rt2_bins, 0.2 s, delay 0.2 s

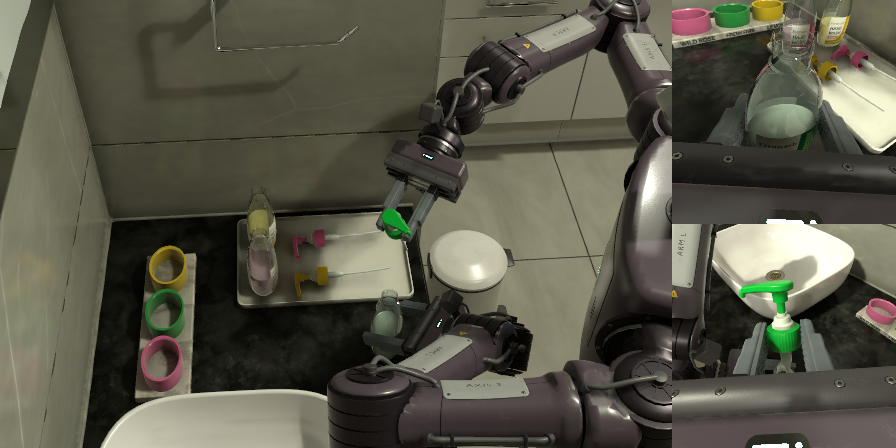R 423 -12 1085, 19 90 -40, 98 -21 0, 30. L 427 15 890, 93 -17 -34, -18 -98 -1, 62. Base. Camera 225 827 2014, 22 -64 -73, -94 -33 0

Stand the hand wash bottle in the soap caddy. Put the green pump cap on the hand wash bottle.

0 128 135 127 156 124 138 255 129 128 128 128 128 128 134 128 128 128
